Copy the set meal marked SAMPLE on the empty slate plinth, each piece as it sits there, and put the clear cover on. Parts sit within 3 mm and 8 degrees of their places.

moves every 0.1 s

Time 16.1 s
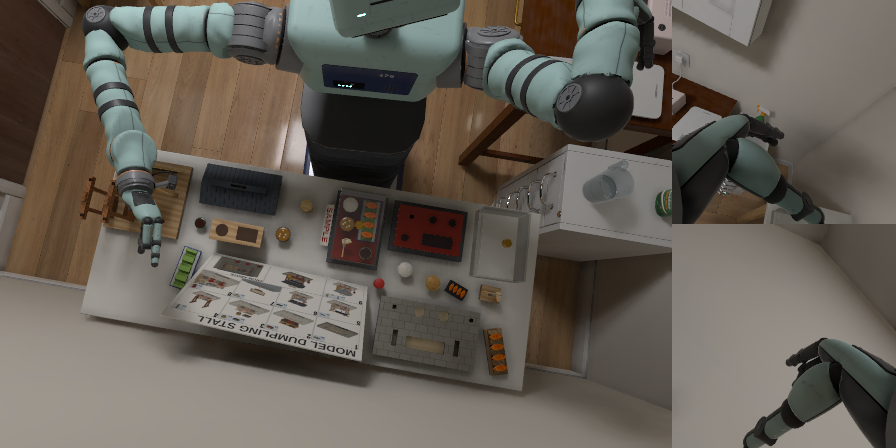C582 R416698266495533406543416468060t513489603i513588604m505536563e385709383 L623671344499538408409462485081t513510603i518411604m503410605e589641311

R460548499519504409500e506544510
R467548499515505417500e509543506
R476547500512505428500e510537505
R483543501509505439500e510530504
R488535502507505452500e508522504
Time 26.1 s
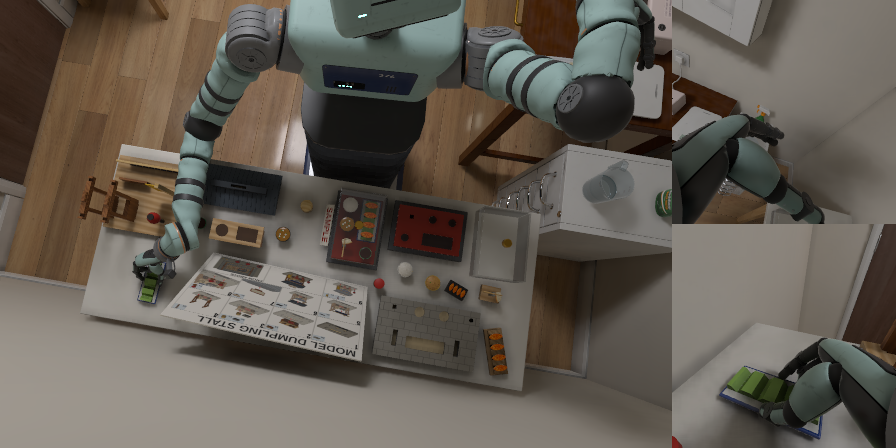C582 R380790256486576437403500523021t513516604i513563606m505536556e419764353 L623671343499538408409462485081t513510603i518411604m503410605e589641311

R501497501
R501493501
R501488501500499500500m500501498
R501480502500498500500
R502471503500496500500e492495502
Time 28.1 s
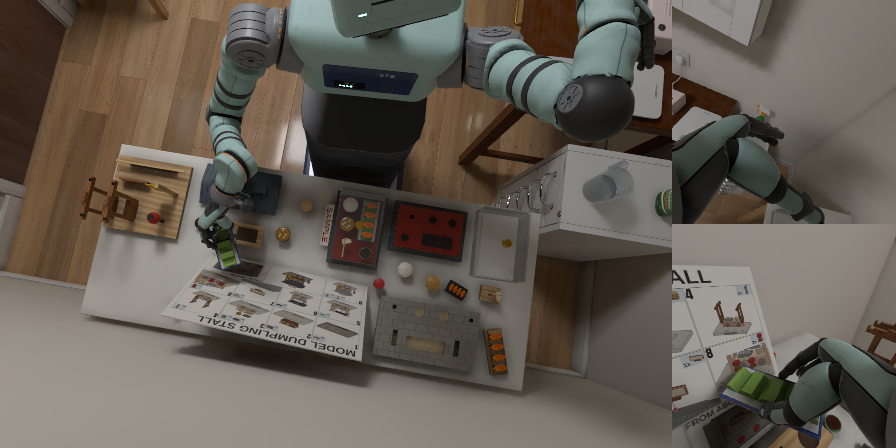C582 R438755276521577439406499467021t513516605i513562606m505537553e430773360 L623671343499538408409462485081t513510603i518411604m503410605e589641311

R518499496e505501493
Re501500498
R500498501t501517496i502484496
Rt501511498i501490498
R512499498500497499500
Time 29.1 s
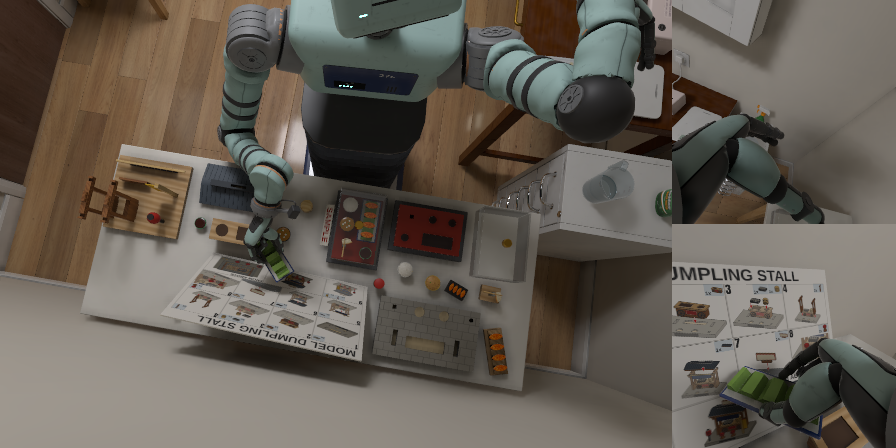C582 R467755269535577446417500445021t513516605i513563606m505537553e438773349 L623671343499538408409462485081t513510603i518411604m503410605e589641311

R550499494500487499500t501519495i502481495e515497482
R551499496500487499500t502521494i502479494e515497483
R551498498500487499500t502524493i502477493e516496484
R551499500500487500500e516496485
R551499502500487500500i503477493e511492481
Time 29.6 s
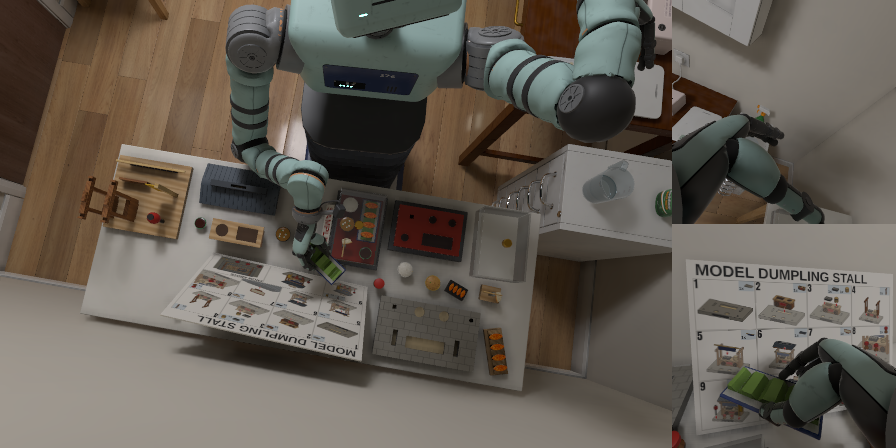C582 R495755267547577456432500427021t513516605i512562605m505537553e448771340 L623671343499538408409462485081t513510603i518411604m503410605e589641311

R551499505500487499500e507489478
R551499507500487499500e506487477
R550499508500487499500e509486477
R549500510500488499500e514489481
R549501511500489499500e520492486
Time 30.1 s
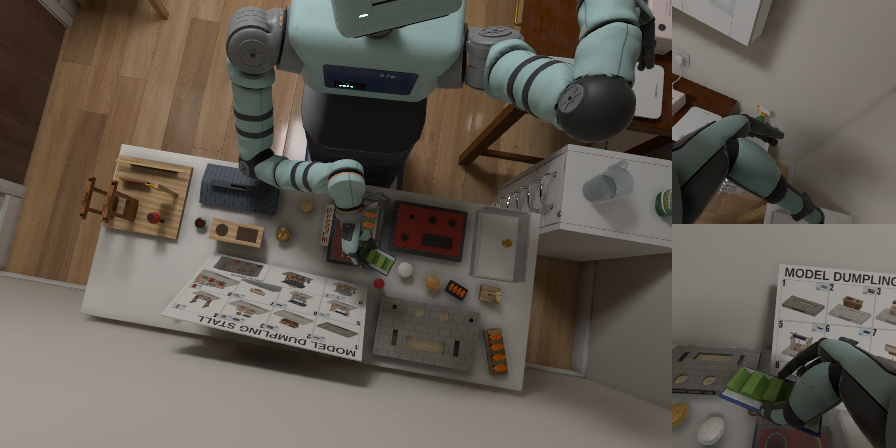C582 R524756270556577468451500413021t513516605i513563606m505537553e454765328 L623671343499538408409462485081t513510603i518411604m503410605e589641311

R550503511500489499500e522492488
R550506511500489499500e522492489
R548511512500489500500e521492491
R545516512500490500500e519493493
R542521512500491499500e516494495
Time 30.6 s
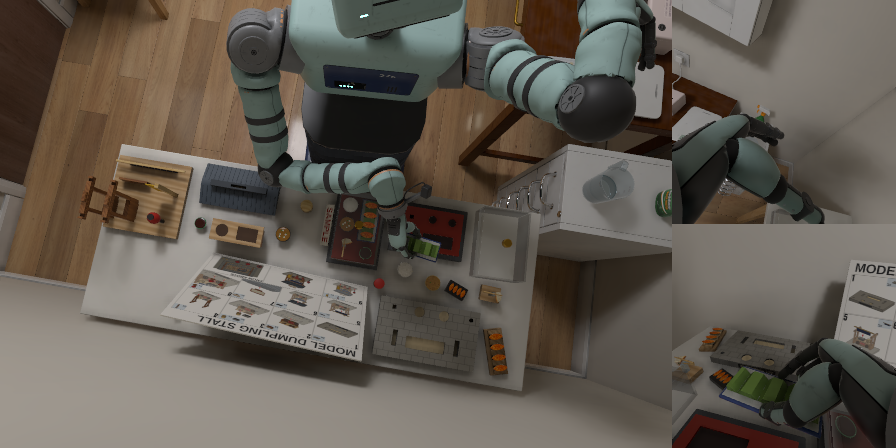C582 R551762276560577480469500405021t513516605i514563606m505537553e466761323 L623671343499538408409462485081t513510603i518411604m503410605e589641311

R537527512500491499500e512495497
R529530511500492499500e508497499
R522529509500494499500e506499500
R514526506500495499500e503500500
R506520503e499500500
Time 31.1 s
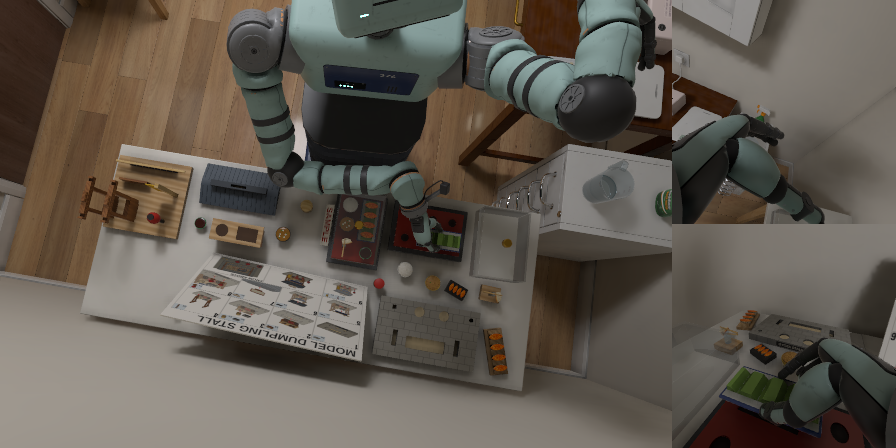C582 R567778281563577487481499402021t512516605i514563606m505537553e471760323 L623671343499538408409462485081t513510603i518411604m503410605e589641311

R501513502501498500500
Rt502520495i502480495
Rt501513497i501487497
Rt501510498i500490498
hold
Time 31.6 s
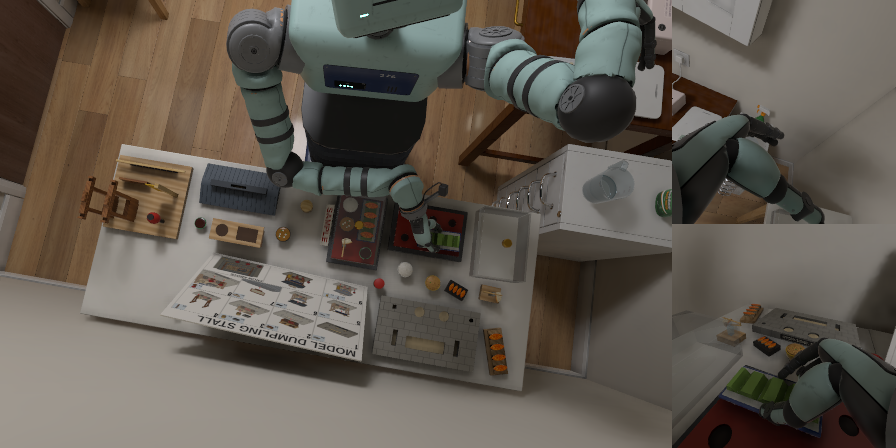C582 R567782281563577489483500401021t512516604i514563606m505537553e471760323 L623671343499538408409462485081t513510603i518411604m503410605e589641312

hold
hold
hold
hold
R499500501499500499500
R499501500499501499500
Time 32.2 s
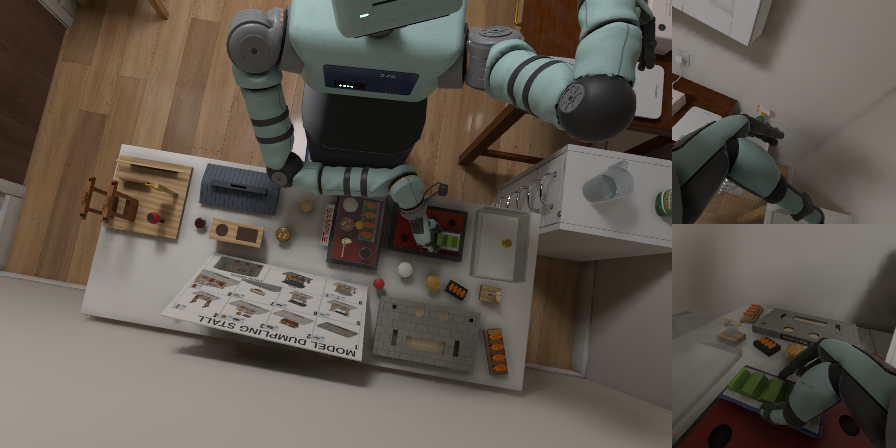C582 R567782281564576489483500401022t513516604i513563606m505537553e470760323 L623671343499538408409462485081t513510603i518411604m503410605e589641311

R498501499499501499500
R499501499500501499500
R499501500500501499500
R499502501
R499502501
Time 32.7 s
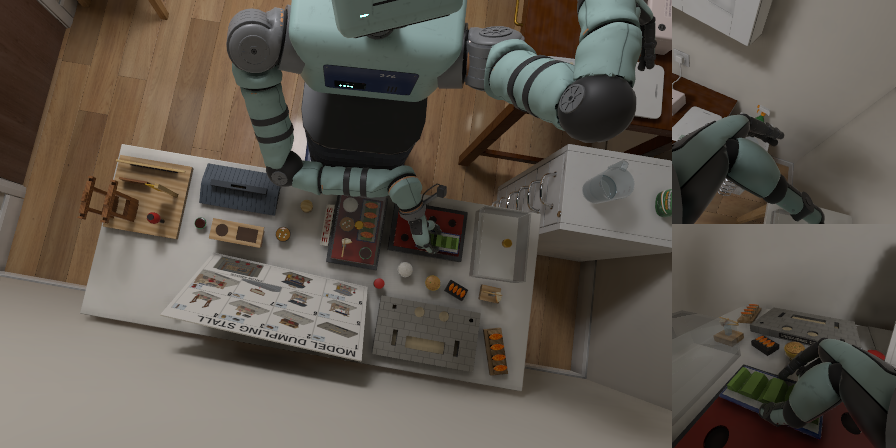C582 R567784281564575487481500402022t513516604i513563606m505537553e470761324 L623671343499538408409462485081t513510603i518411604m503410605e589641311

R499502501
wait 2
Rt500513497i501487497
Rt501515497i502485497
Rt501516496i502484496
Rt501511498i501489498m500500502
Rt499502499i499498499m500499506
Rt499495500i499505500m500500507
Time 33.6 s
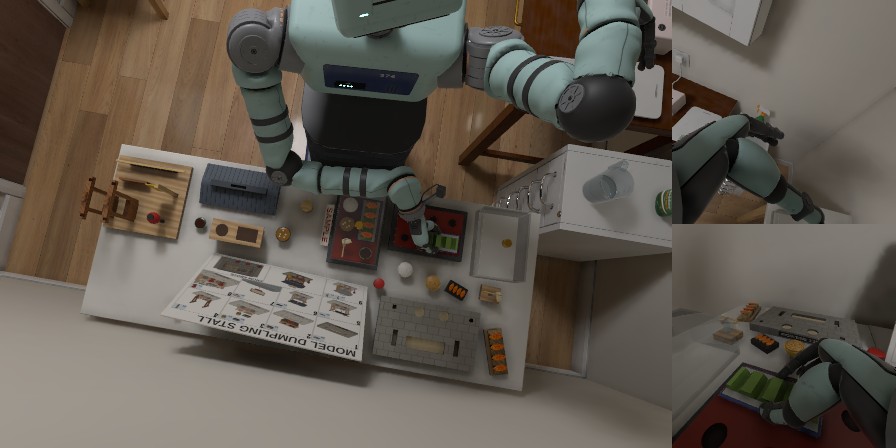C582 R567785281565575487481500402021t514516604i514563606m505537555e470761324 L623671343499538408409462485081t513510603i518411604m503410605e589641311

Rt499494500i499506500m500501506
Rt499493500i499506500m500500505
Ri499505500
Ri500501500
R499497501t500500501
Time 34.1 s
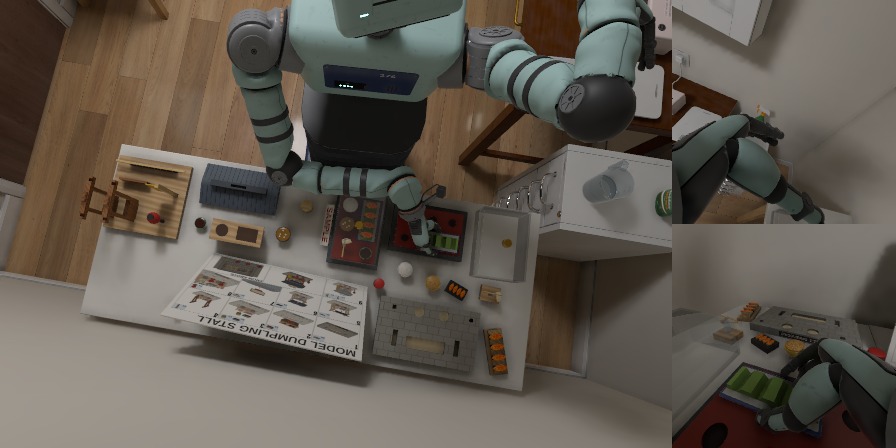C582 R567785281564575487481500402031t512509604i512569605m505537562e470761324 L623671343499538408409462485081t513510603i518411604m503410605e589641311

R495489502t500501500
R490480502i500499500
R484472501500502501500e492499497
R477467500501504501500e491499498
R469465495501505501500e488501499
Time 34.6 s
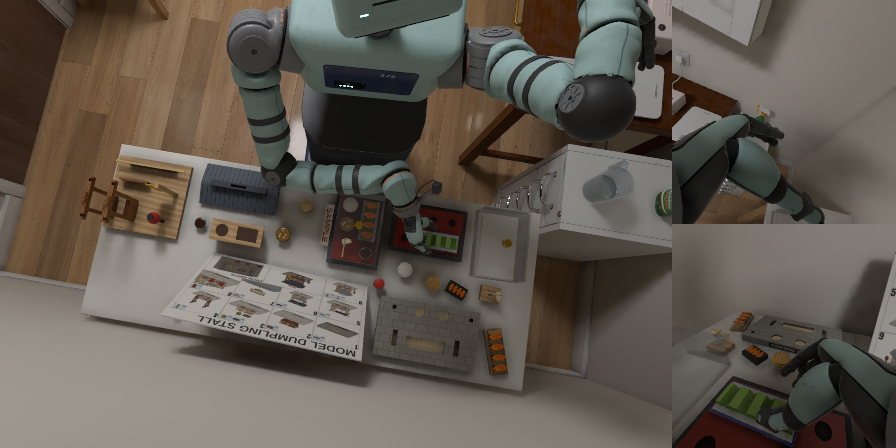C582 R560773281564576486478500402030t513510604i512568605m505537563e466761323 L623671343499538408409462485081t513510603i518411604m503410605e589641312

R463466491501506502500e486501500
R458472488501507502500e483501500
R454479486501508502500e479501501
R451486486501509502500e477502504
R449490487502509502500e475503506
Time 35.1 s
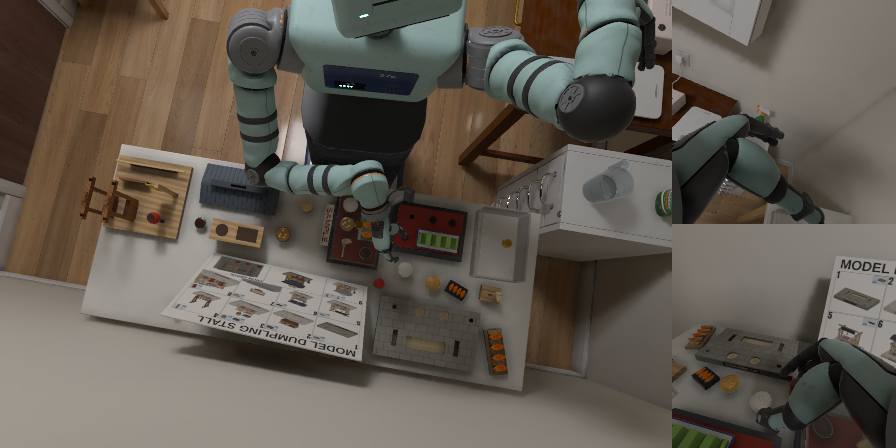C582 R539761274560578481467502406030t513510604i512568605m505537563e456762324 L623671343499538408409462485081t513510603i518411604m503410605e589641312

R448493489502509503500e474503507
R448496490501509503500e473502509
R448498490501510502500e473501510
R447499491502510502500e473501511
R447500493502510503500e474500512
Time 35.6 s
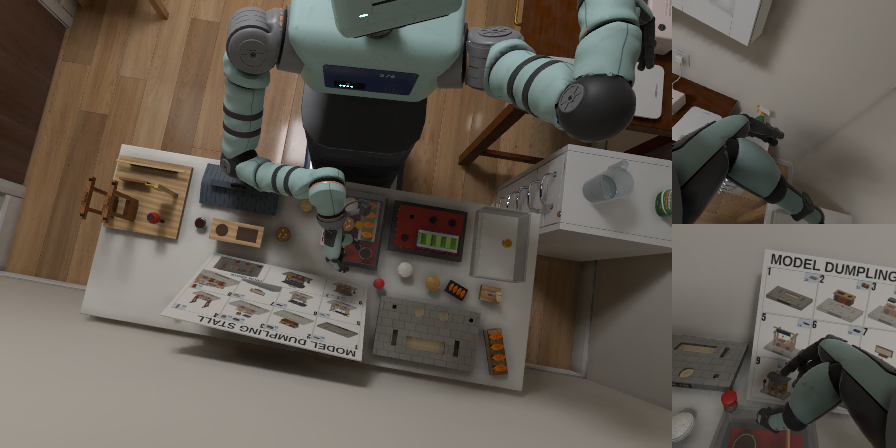C582 R508759268552581473450503413030t513510604i512568605m505537563e441763330 L623671343499538408409462485081t513510603i518411604m503410605e589641312

R447500495502510503500e474499514
R447501498502510503500e474499516
R447502501502510503500e474499517
R447502504502511503500e474498519
R447502506502511503500e474497521
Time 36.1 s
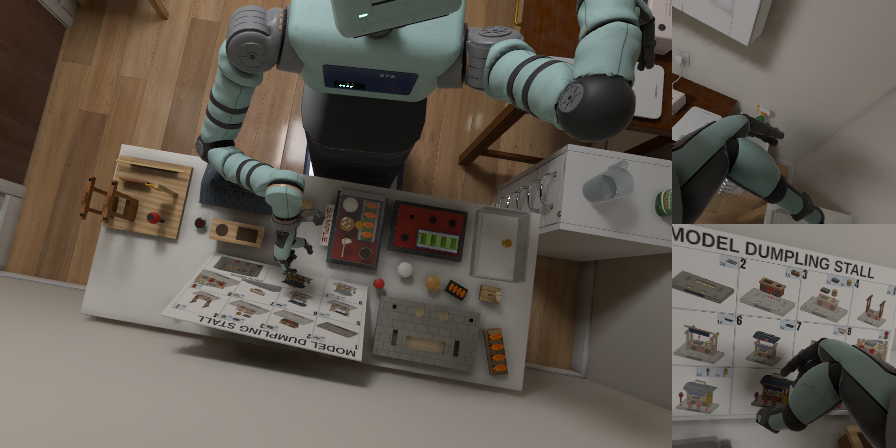C582 R478760267543584467434504425030t513510604i512568605m505537563e426762339 L623671343499538408409462485081t513510603i518411604m503410605e589641312

R448502508502510503500e474496523
R449502510502510503500e475495524
R449503512502510503500
R449503513502509503500
R450504515502509502500
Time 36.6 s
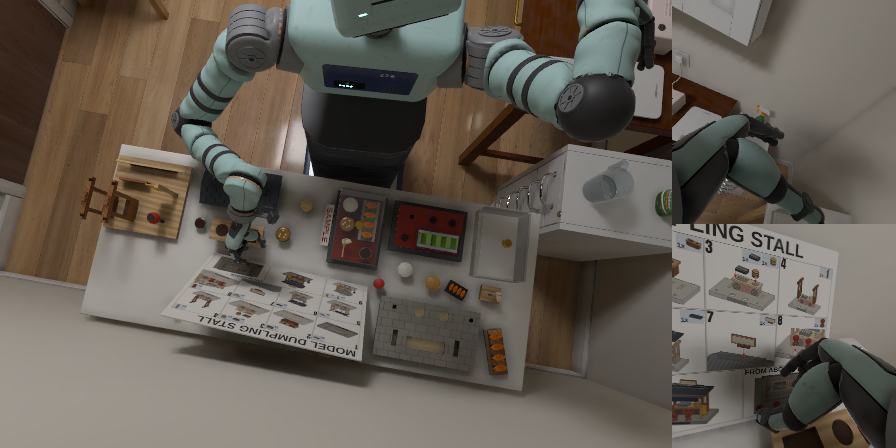C582 R449762272532587463422503438030t513510604i512568605m505537563e412759354 L623671343499538408409462485081t513510603i518411604m503410605e589641312

R451505517501509502500
R452507520501509503500e480489536
R454508522502509503500e482487537
R458511526502508502500e487489541
R461514530501507502500
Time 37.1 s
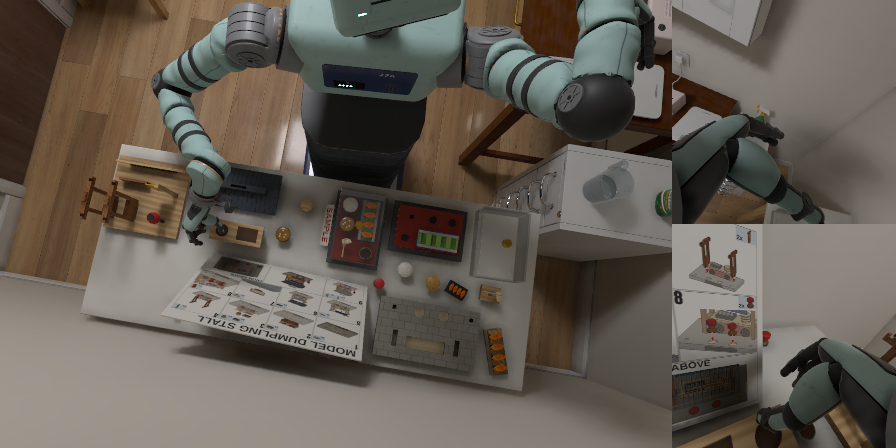C582 R423767284523589462413502451030t513510604i512568605m505537563e402753375 L623671343499538408409462485081t513510603i518411604m503410605e589641311

R467517532501507502500
R474519531501506502500
R482520522501504502500
R490519512501503502500
R496512505501502501500
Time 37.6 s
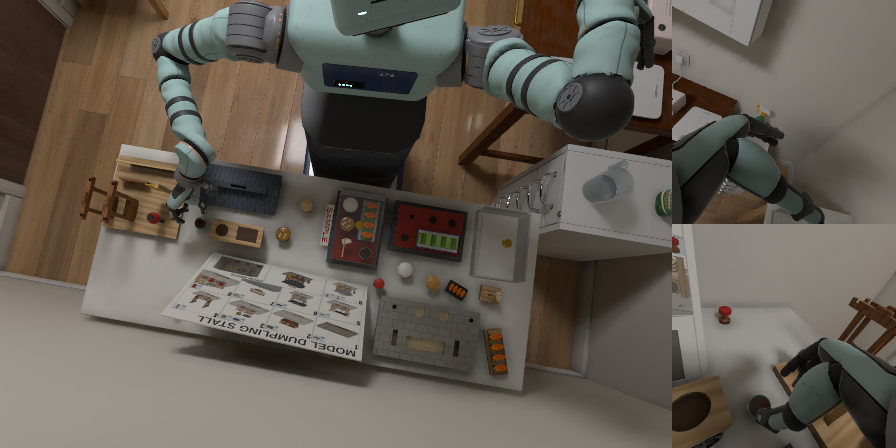C582 R410778297517591461409500459030t513510604i512568605m505537563e403751394 L623671344499538408409462485081t513510603i518411604m503410605e589641311

R499503502
hold
hold
hold
hold
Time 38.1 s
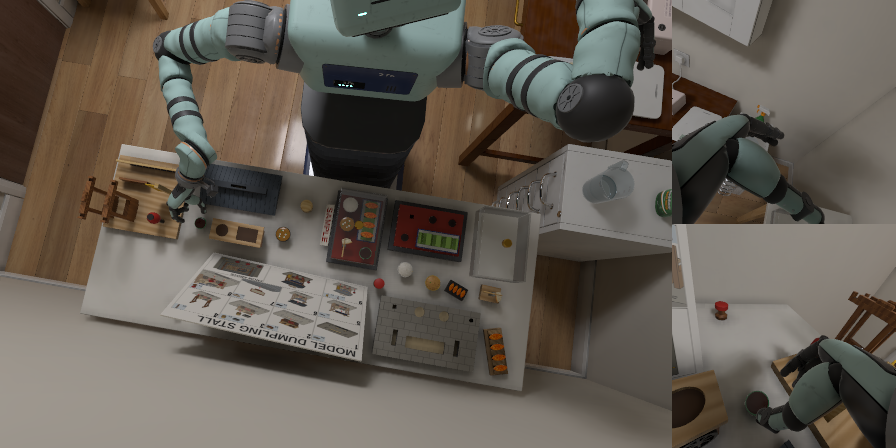C582 R409779297517591461408500460030t513510604i512568605m505537563e403752395 L623671344499538408409462485081t513510603i518411604m503410605e589641311

R502498500
hold
hold
hold
R502507499
R503515497
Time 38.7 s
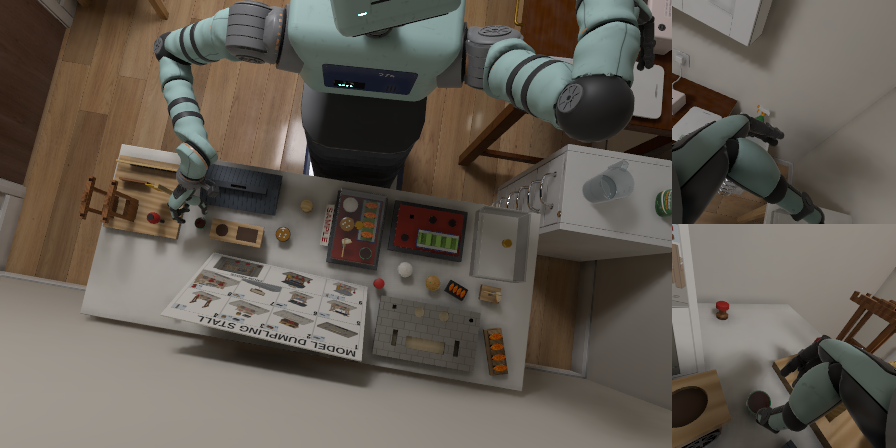C582 R410781296517591462408500460030t513510604i512568605m505537563e404752394 L623671344499538408409462485081t513510603i518411604m503410605e589641311

R503518496499500500500
R502517496e504505498
R502514497e502504497
R502509498e502504498
R501504500e502502499
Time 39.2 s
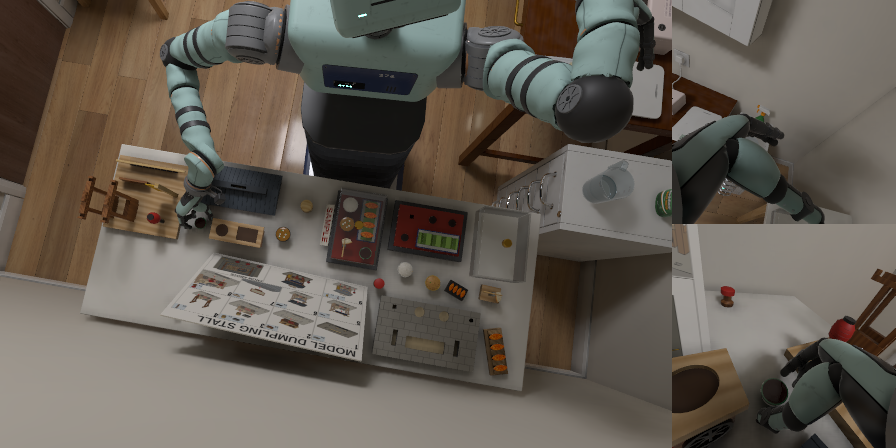C582 R411790294517590461408500460030t513510604i512568605m505537563e406756393 L623671343499538408409462485081t513510603i518411604m503410605e589641311

hold
hold
hold
Rt500503500i500497500
Rt500505500i500495500
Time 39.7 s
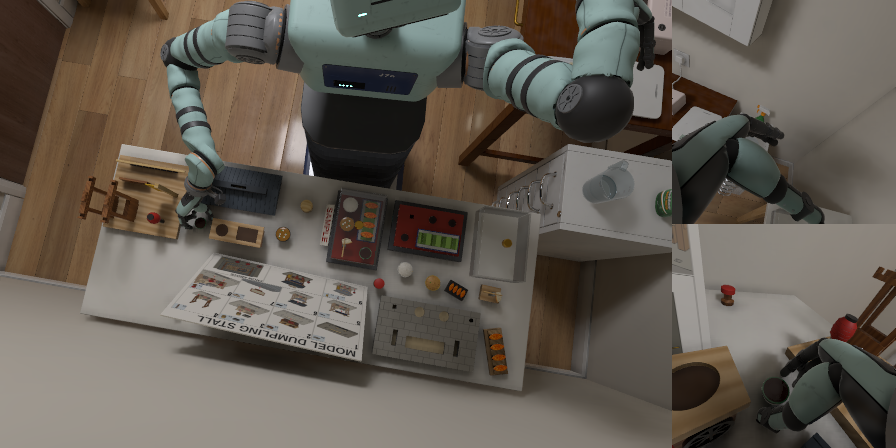C582 R411790294517590461408500460028t513511604i512567605m505537563e406756393 L623671343499538408409462485081t513510603i518411604m503410605e589641311

Ri500495500
Rt500504500i500495500
R501498501t500504500i500494500
Ri500494500
Rt500504500i500494500
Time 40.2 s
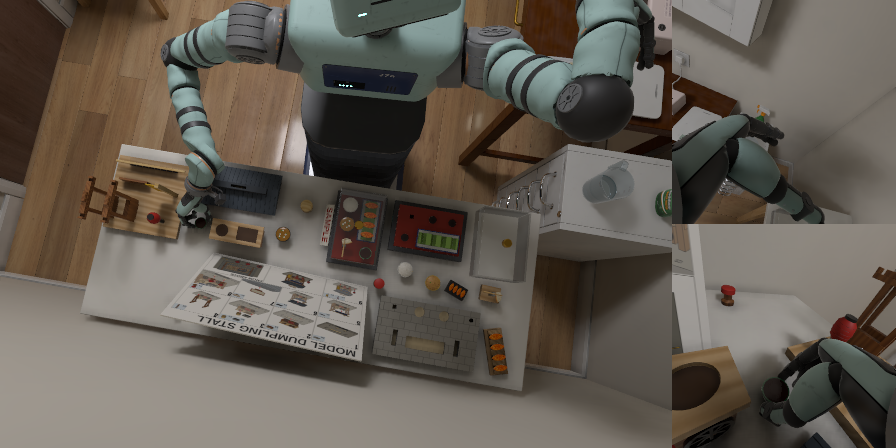C582 R411790294517590461408500460018t513517604i513559606m505537563e406756393 L623671344499538408409462485081t513510603i518411604m503410605e589641311

Ri500494500
Rt500501500i500497499
Rt500505499i501494498m500500499
Rt501509498i502491497m500500497
Rt501511498i502490498
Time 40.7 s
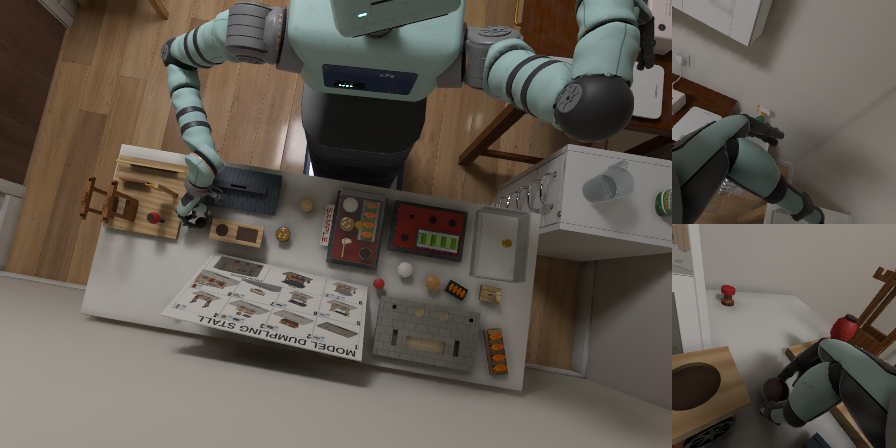C582 R411790294517590461408500460016t513518604i513556605m505537561e406756393 L623671343499538408409462485081t513510603i518411604m503410605e589641311

R500497501t501511498i501490498m500500497
R500491500m500500497
R501483500500498500500
R501473500500495500500m500500497
R501465498500494500500e484482495
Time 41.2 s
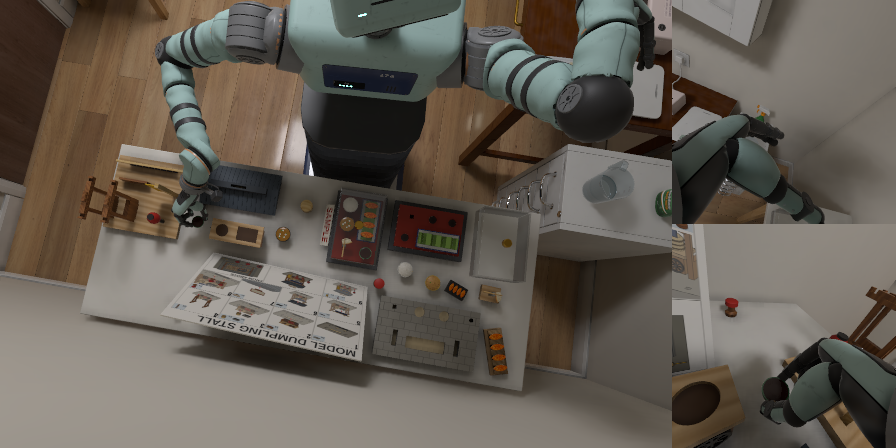C582 R411782294519590462410500456016t513518604i513556605m505537557e404753393 L623671343499538408409462485081t513510603i518411604m503410605e589641311

R504461491500491500500
R509463483500489500500m500500498
R523476477500487500500
R537487474500486500500
R545490475500485500500m500501498
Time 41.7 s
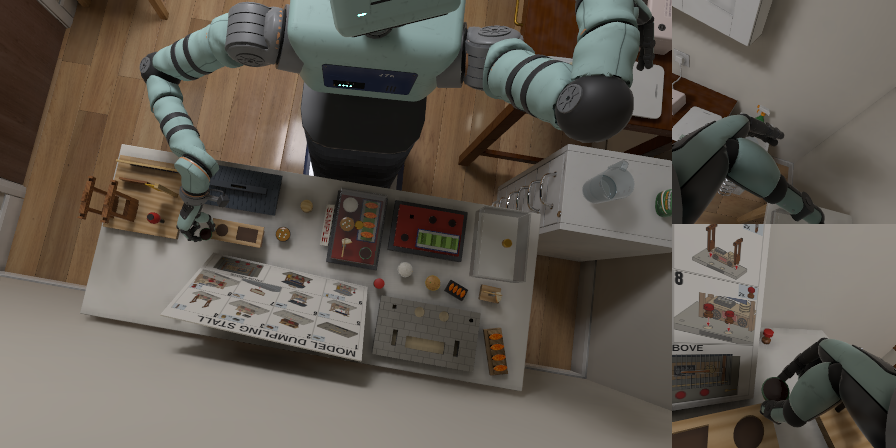C582 R423769282526591467423500436016t513518604i513556605m505537554e398748379 L623671343499538408409462485081t513510603i518411604m503410605e589641311

R548489478500484499500
R549488481499484499500
R549488483499483500500
R550488485500482499500
R551489486500482499500
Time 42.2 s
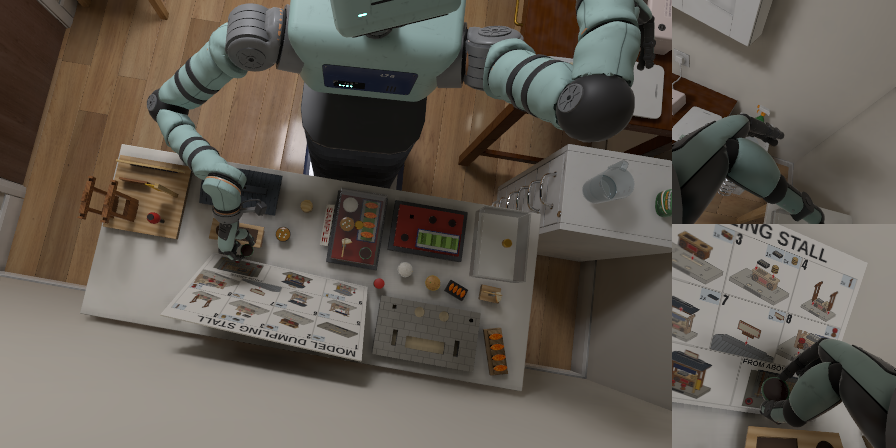C582 R450763272536591477447500415016t513518604i513556605m505538553e402750358 L623671344499538408409462485081t513510603i518411604m503410605e589641311

R552490489500482499500
R553490492500482499500
R553490495500481499500
R554492497500481499500
R554493499499481499500
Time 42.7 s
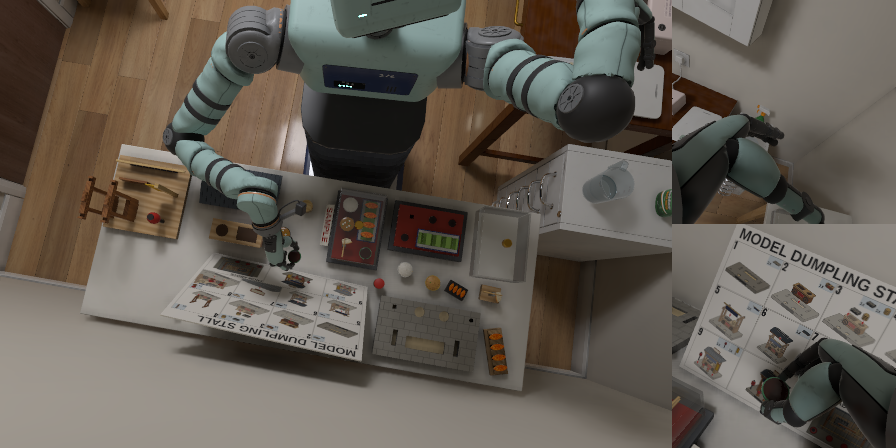C582 R479759269541591491479500402016t513518604i513556605m505538553e412751339 L623671343499538408409462485081t513510603i518411604m503410605e589641311

R553493502499482500500
R553495504500482500500
R554496505500482499500
R554497506500482499500
R554500508500483499500
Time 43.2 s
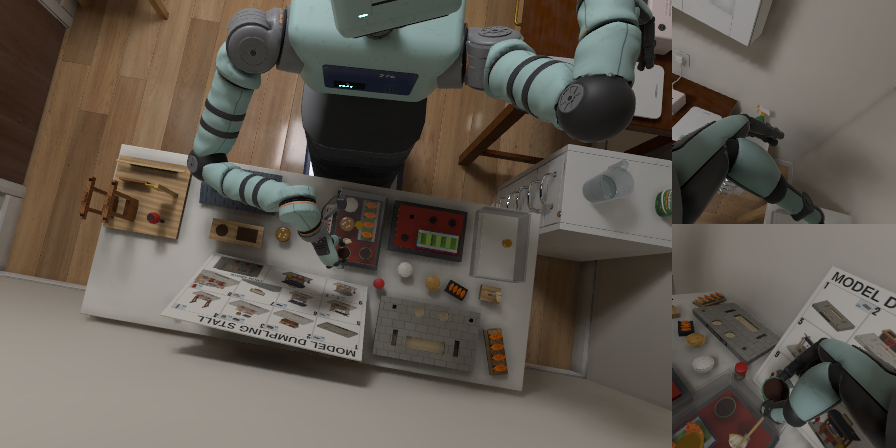C582 R509757271541591505513500401016t513518604i513556605m505538553e426751324 L623671343499538408409462485081t513510603i518411604m503410605e589641312

R553503510500484499500e535505484
R552506512500484499500e535506488
R550512514500484499500e533507492
R548517516500485499500e532509497
R543523517500487499500
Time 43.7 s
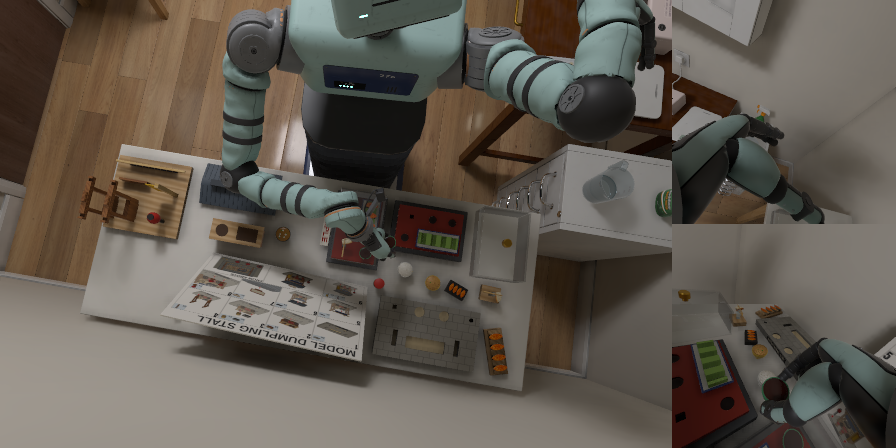C582 R536765278538591518541501409016t513518604i513556605m505538553e445754318 L623671343499538408409462485081t513510603i518411604m503410605e589641312

R537529516499488499500
R527532513499490499500
R517531509500492499500
R509526505500495499500
R503519502500497500500
